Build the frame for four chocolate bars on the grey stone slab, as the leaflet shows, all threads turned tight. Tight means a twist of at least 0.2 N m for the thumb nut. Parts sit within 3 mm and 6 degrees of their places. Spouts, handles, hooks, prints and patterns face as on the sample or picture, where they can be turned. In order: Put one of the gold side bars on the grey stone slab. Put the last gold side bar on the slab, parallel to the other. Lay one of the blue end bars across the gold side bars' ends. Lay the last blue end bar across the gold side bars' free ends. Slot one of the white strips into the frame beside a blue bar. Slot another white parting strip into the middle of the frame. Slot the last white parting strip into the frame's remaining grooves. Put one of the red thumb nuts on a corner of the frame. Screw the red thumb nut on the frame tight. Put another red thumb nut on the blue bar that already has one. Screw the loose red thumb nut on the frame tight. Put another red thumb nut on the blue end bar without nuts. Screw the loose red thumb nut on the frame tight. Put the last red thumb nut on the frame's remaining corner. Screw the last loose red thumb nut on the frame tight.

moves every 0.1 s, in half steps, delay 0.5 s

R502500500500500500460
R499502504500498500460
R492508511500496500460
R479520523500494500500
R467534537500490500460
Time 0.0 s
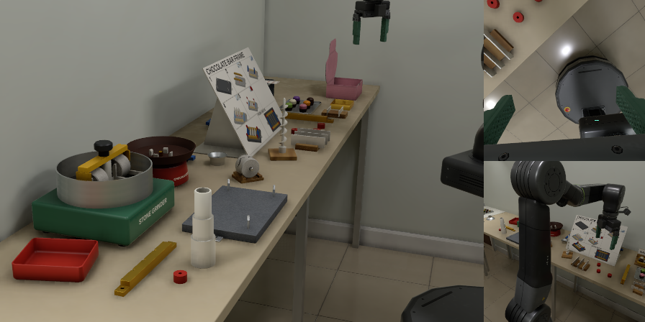C519 R605582787500600500582500557110e679507735

R454546549500484500460
R446558558500480500477
R442564563500478502500
R443568565500478502500
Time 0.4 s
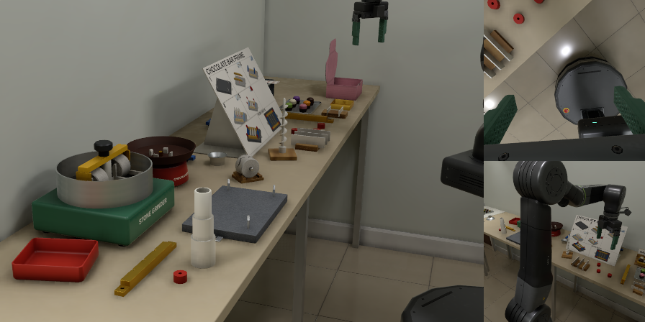C519 R602584790500600500581499559083e676508737

R444568563500480502500
R446570560502480502500
R448572558502478502500
R447574556500478500500
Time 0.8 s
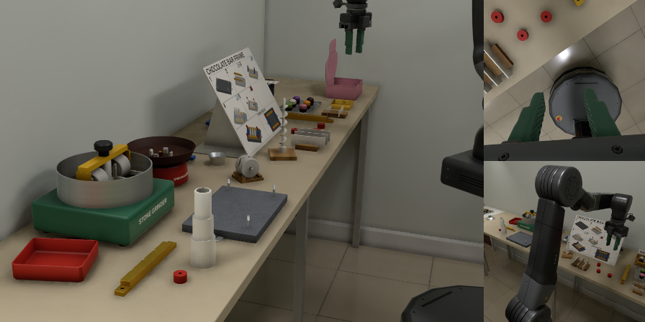C519 R591596802501600500572500570042e661513747

R449576556500478500500
R449578556502478502500
R451578553502480502500
R453580553500480502500
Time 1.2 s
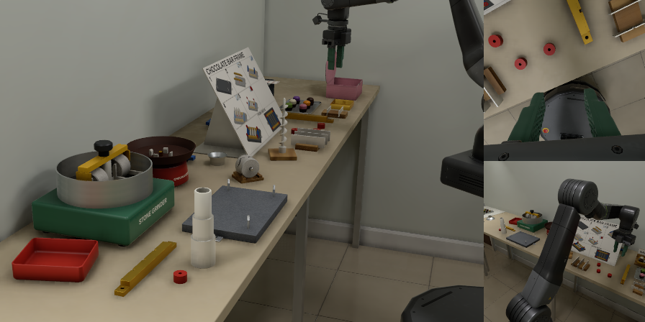C519 R578612816500600500560500580042e645523758

R458576548500480502500
R464564542500482502500
R474546528500488502500
R484530518502492500500
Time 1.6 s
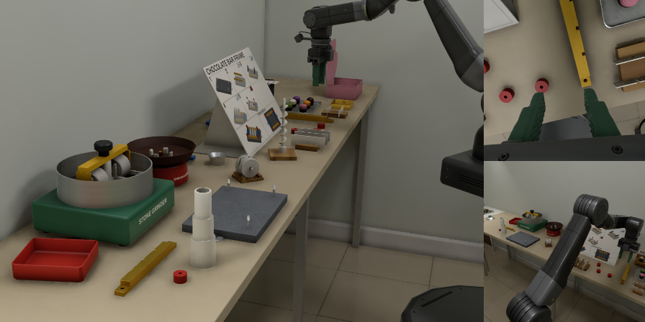C519 R567629828501600500546500589042e631538769

R493514509502496500500
hold
hold
R502498500
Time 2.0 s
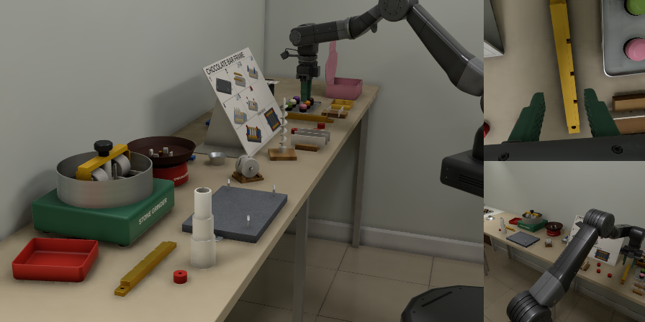C519 R559644837500600499534500594042e621552777

hold
R502500500
R504506497
R506518497
R505530495
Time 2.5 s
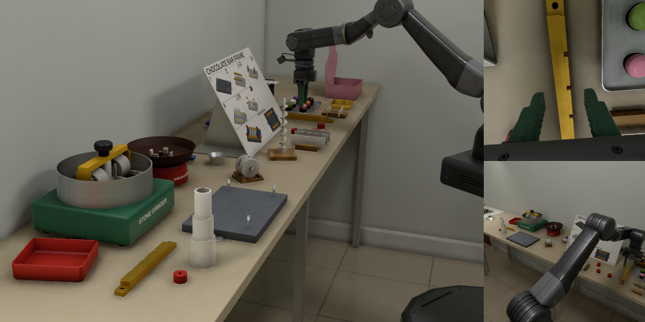C519 R557646838500600500532500595042e620555778

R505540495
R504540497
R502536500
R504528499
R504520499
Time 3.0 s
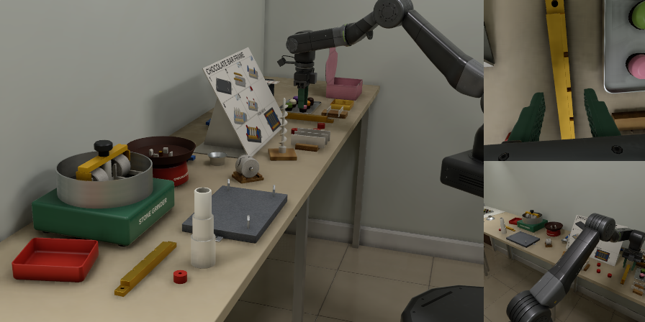C519 R558650838500600500533500595042e620556778

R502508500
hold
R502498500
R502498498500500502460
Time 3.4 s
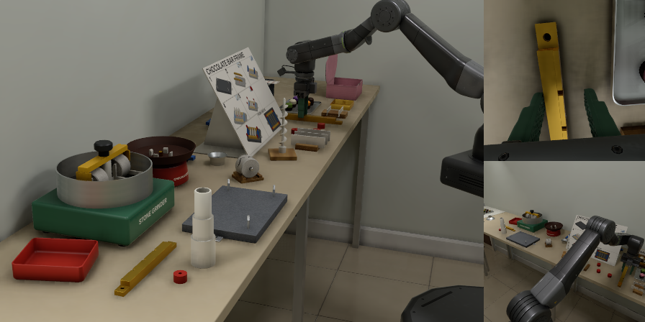C519 R558658837500600500532500595042e618559779

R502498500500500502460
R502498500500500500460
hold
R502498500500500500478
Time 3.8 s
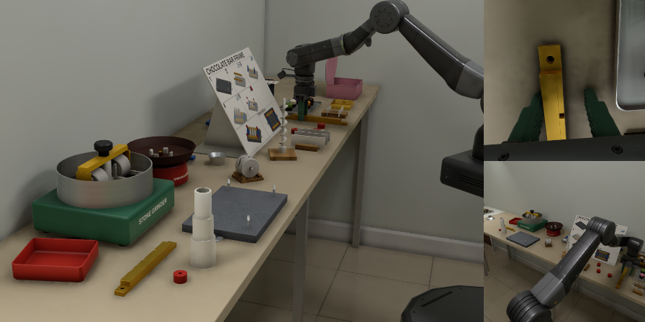C519 R558660837500600500532500595042e618560779

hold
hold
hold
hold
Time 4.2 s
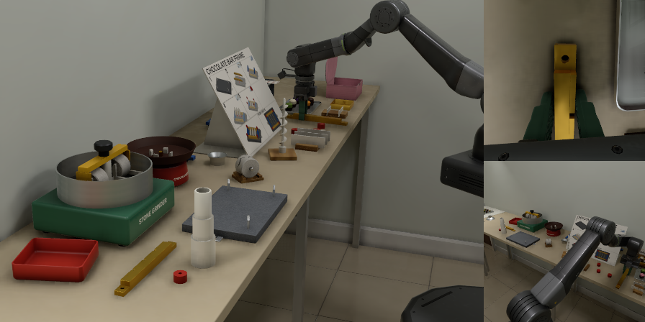C519 R558660837500600500533500595020e618560779

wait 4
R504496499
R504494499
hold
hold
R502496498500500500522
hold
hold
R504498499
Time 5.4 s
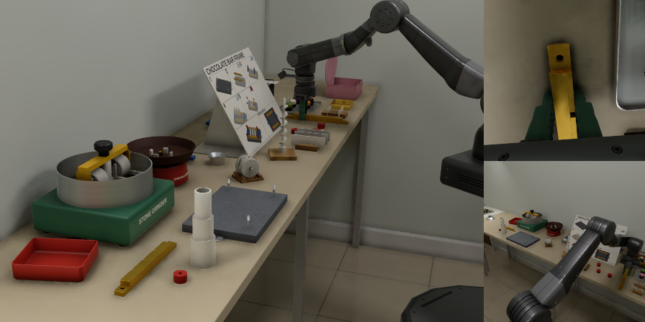C519 R558660837500600500532500595020e618559779

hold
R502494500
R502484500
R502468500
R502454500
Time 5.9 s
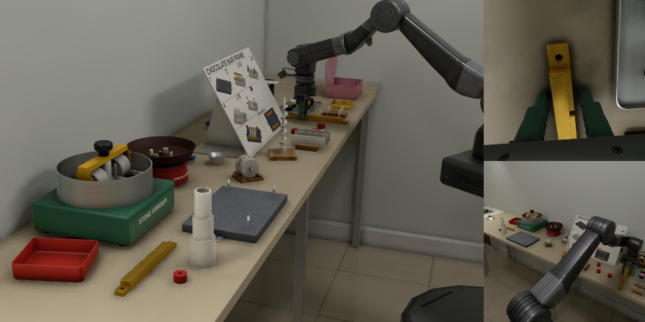C519 R558659837500600500533500595042e618559779

R502436500
R502418500500500500538
R502408500
R500408500
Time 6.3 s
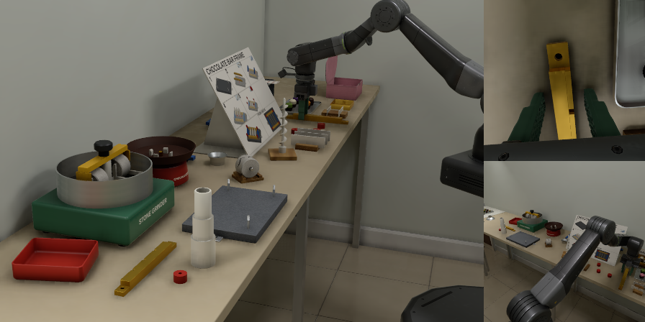C519 R558657837500600500533500595042e619557778

R498418500
R498430500
R500450500
R500466500
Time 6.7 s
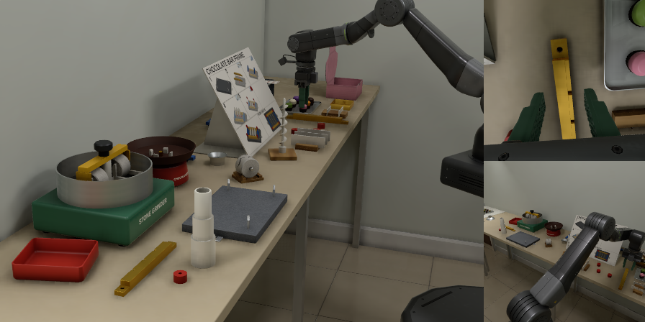C519 R558642837500600500533500595042e622551776

R502482500
R502492500
hold
hold
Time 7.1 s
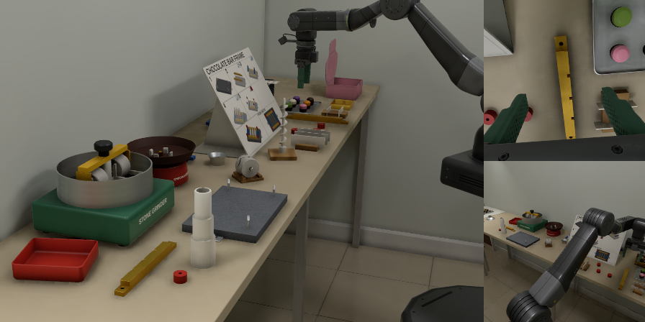C519 R558626838500600500533500595080e624548775

hold
hold
R502500498
hold
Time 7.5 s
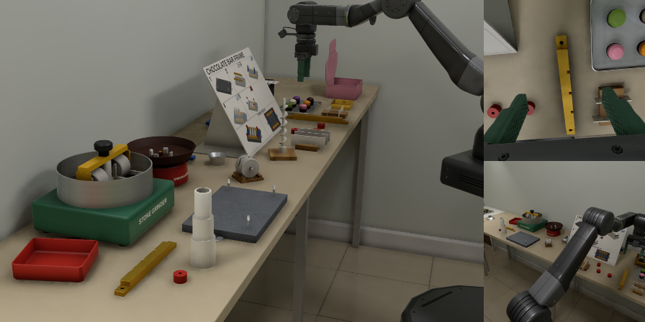C519 R558623838500600500533500595080e624548775

R502500500
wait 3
R508506497500500500462
R513518494
R525536492
R535554489
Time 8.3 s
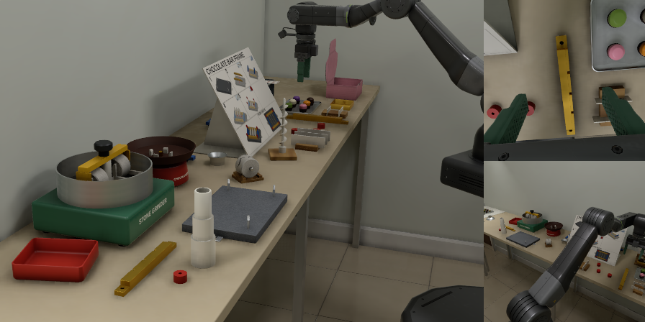C519 R557623838500600500533500595080e624548775

R544572486500498500500
R548578483
R542570486
R533558489
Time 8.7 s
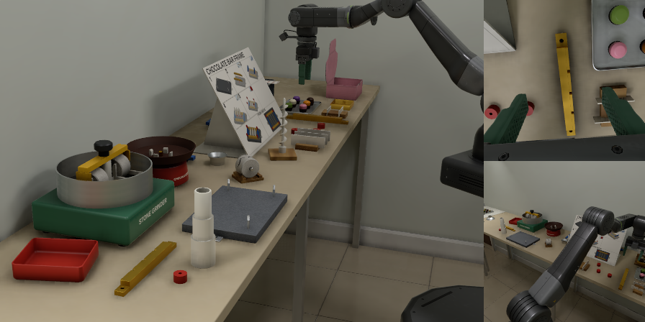C519 R560628837500600500533500595062e625546774

R519550493
R508544497
R502540500
R502538500
